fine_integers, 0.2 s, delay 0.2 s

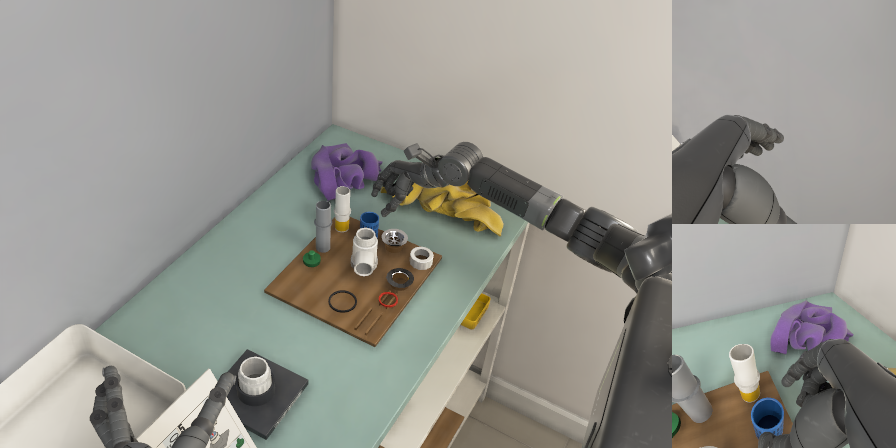R 583 -543 115, 41 38 -83, 67 -74 -1, 33, tips 15 14 124, 15 80 125, 6 43 75, -10 40 66, -21 39 60. L 484 278 521, 42 -89 17, -90 -43 -1, 96, tips 15 12 123, 21 -106 124, 4 -106 125, -13 -107 122, -28 -104 102. Base. Camera 139 614 1142, 32 -68 -66, -90 -44 2
58310,-54292,11535,-26186,-10144,-8078,3324,1496,1357,12438,1476,8027,12529,617,4336,7453,-988,4014,6616,-2149,3926,5961,48371,27784,52106,13650,-8810,16365,9600,1502,1196,12309,2111,-10564,12424,398,-10617,12530,-1256,-10690,12154,-2815,-10436,10223,0,0,0

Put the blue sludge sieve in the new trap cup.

58248,-55229,10556,-26429,-9848,-8183,3345,1504,1338,12438,1464,8076,12565,618,4337,7464,-992,4013,6620,-2125,3928,5972,48371,27792,52101,13630,-8796,16375,9600,1500,1194,12310,2112,-10562,12425,398,-10616,12531,-1257,-10691,12154,-2815,-10435,10223,-1,1,0
